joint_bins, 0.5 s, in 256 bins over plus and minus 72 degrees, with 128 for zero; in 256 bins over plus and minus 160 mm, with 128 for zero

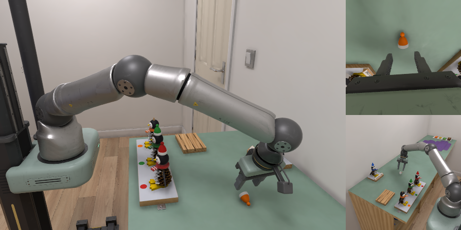R joints 44 62 25 56 -1 80 -125, 611 -269 64, -5 44 -90, -99 -12 0, 50. Torso joints 481. Base. Camera 303 -783 485, 16 92 -35, 99 -17 0

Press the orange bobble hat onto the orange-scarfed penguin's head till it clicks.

128 133 127 130 128 120 127 117 128 128 128 128
